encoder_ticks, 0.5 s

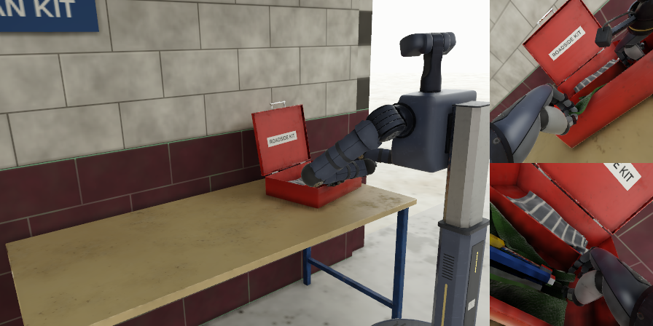R joints 30 23 -37 82 18 -52 24, 638 -155 35, 14 3 -99, 97 20 15, 16, tips 15 25 124, 15 69 125, 6 43 74, -10 40 66, -22 39 59. L joints 47 25 -95 116 -20 -98 96, 477 41 105, 48 5 -88, -87 -9 -48, 0, tips 16 -45 122, 20 -58 125, 4 -56 124, -13 -53 122, -28 -54 109. Torso joints 783. Base. Camera -775 1375 697, 80 -54 -25, -56 -82 -4
2388,2310,1624,2986,2256,1455,2317,16,15,25,124,15,69,125,6,43,74,-10,40,66,-22,39,59,2588,2331,972,3364,1824,938,3143,0,16,-45,122,20,-58,125,4,-56,124,-13,-53,122,-28,-54,109,783,0,0,2048

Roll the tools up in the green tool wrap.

2384,2306,1622,2975,2251,1468,2317,16,15,25,124,15,68,125,6,44,74,-10,40,66,-21,39,58,2588,2331,972,3364,1824,938,3143,0,16,-54,118,20,-49,122,4,-54,123,-13,-53,122,-28,-54,109,783,0,0,2048
